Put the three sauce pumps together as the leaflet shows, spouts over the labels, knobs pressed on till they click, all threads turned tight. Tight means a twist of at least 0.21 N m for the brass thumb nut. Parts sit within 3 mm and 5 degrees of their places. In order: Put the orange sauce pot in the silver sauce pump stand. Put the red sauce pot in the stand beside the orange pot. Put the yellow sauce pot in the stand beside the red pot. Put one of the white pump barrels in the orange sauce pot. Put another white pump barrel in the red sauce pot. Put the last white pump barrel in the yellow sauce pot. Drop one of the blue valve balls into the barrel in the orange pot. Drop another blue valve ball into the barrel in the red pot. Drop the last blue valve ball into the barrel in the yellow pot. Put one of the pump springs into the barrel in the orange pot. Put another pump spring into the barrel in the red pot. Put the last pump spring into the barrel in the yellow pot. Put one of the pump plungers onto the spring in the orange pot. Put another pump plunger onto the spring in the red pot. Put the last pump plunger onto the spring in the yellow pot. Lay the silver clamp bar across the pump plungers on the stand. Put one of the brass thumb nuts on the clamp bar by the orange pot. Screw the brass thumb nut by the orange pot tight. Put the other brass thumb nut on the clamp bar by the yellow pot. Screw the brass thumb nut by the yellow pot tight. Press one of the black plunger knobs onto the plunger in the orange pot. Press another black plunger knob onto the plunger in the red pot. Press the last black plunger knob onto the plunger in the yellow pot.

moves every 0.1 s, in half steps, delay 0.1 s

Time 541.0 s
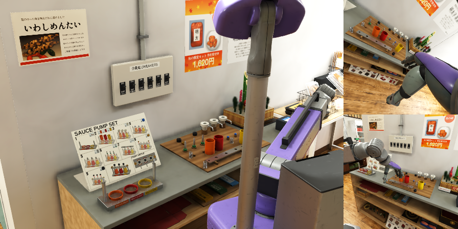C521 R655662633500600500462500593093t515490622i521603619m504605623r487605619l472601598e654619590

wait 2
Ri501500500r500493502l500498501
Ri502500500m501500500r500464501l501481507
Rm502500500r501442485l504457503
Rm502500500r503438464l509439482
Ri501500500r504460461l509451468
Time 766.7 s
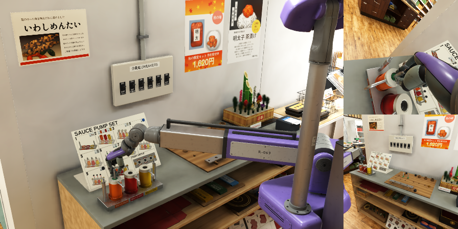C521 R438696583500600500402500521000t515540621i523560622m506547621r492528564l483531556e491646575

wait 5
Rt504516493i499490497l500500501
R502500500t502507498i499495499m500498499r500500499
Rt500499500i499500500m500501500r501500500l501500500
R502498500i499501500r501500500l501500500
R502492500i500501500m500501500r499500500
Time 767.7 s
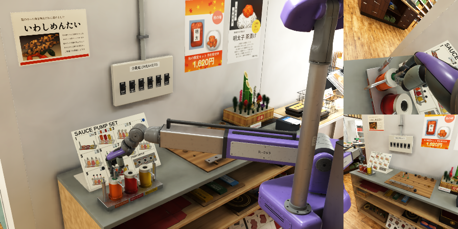C521 R438696583500600500402500521000t515539622i523560622m506548621r492528564l483531556e491646575

R504486500t500499500i500501500m500501500r499500500
R504470500t500498500i500502500m500502500
R502456500t500494499i500505500m500507500r500500502l500500502
R502450498t500491500i500509500m500515501r500501506l499500505
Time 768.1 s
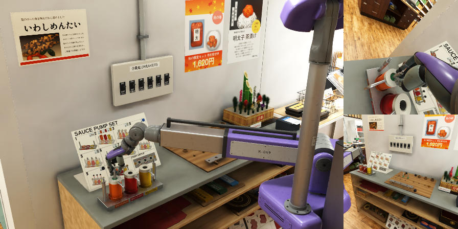C521 R438695583500600500402500521002t515538622i523562623m506549621r492528565l483531556e491644575

R502452498t500489500i500510500m500518501r500500506l500499508
R502466500m500514501r499502509l500501507
Ri500502500r499502507l500501506
Rl500501505
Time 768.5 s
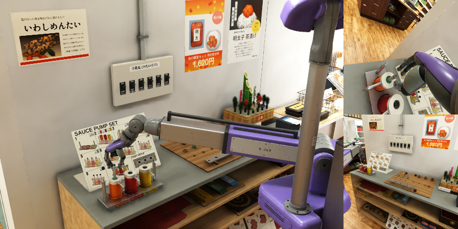C521 R438686583500600500402500521025t515528622i523572623m506565622r492529570l483530562e491637575

Ri500498500r500501503l500501506
Ri500497500r500501502
R508494506
R515488517500504500500
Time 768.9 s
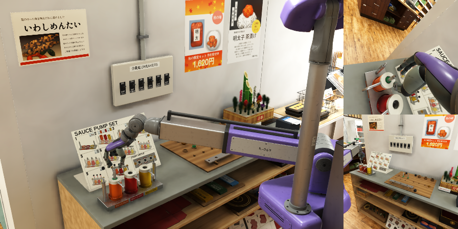C521 R438685583500600500402500521030t515525622i523572623m506569622r491531577l482532569e491636575

R530484538500508500500m501501500
R547484559500510500500
R562488578500514500500
R571492588500516500500
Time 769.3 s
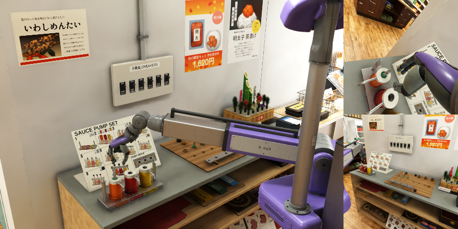C521 R443683590500600500403500525029t515525622i523570623m506570622r491532579l482532570e496634580

R575496593500518500500
R575498595500518500500
R575498595502518500500
R573498594502516500500
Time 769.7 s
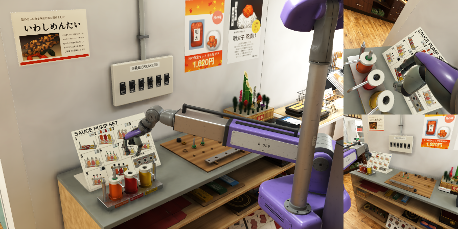C521 R457682608500600499407500536030t515525622i523570623m507570622r491532579l482532570e508634592

R575500595500516498500
R575502595500518498500
R575506593500518500500
R575508593502518500500
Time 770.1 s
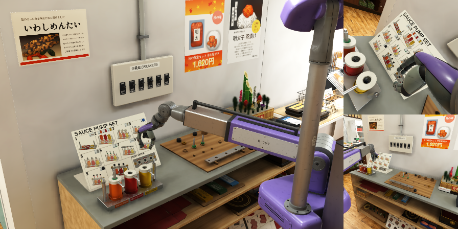C521 R471682626500600499411500546030t515525622i523570623m507570622r491532579l482532570e520634605

R575510595502518500500
R573510592502518498500
R575512595500516498500
R575510595500516500500
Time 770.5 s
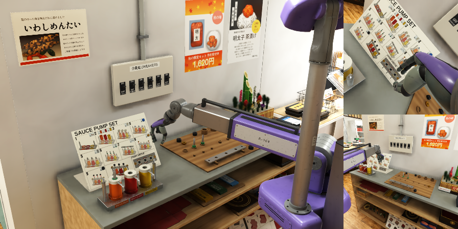C521 R486685645500600500418500557030t515525622i523570623m507570622r491532579l482532570e531636618

R575510595500518500500
R575508593502518500500
R575512593502518500500
R575516593502518500500
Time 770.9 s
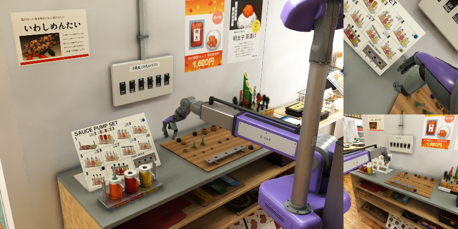C521 R498687661500600499424500565030t515525622i523570623m507570622r491532579l482532570e542638631

R575520593500518498500
R573522590500518498500
R573526590502516500500
R573528590502516500500
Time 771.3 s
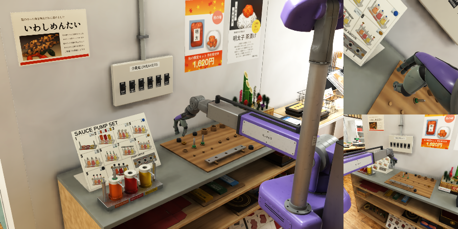C521 R513691680500600499432501573030t515525622i523570623m507570622r491532579l482532570e552642645

R573528590502516500500
R571530586502518500500
R564530578502516500500
R552528563500512500500
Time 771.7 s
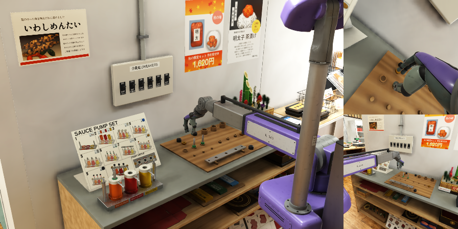C521 R528697700500600500442500581030t515525622i523570623m507570622r491532579l482532570e562647659

R536528542500508500500
R519528521
R508522506502502498500
R504512500
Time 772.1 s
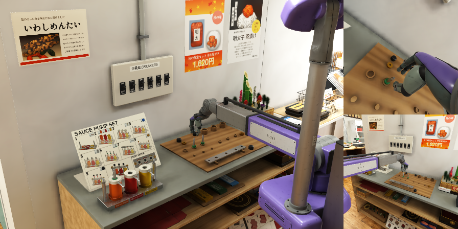C521 R535704710499600499447500585030t515525622i523570623m507570622r491532579l482532570e566652666

hold
hold
hold
R502514500
R502530502
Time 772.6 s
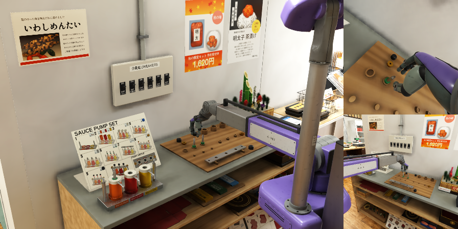C521 R536705710500600500447500585030t515525622i523570623m507570622r491532579l482532570e566654666

R502546504
R502548502
R502546500
R502536500
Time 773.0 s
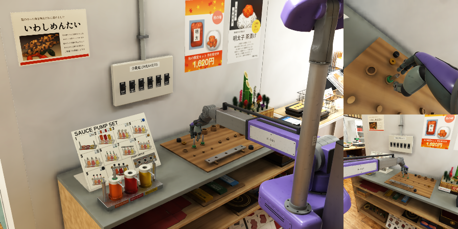C521 R535714711500600500447500585030t515525622i523570623m507570622r491532579l482532570e566661667

R502522498
hold
hold
hold
